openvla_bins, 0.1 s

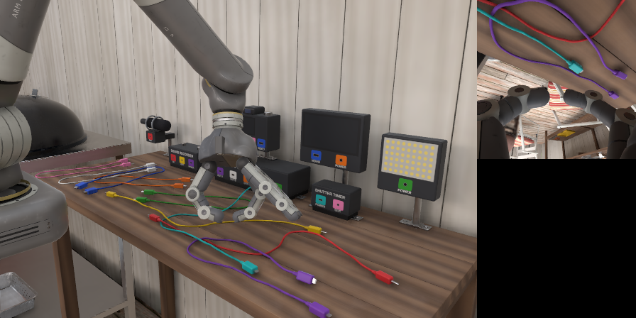R -20 117 752, 1 99 -12, 97 -3 -22, 17, tips 0 -21 158, 30 125 157, 0 19 160, -30 125 157. Base. Camera 392, 0 -97 -25

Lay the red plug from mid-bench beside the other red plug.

119 125 138 128 156 135 29 128 128 128 128 128 128 128 128 128 128 128 128 128 128 128
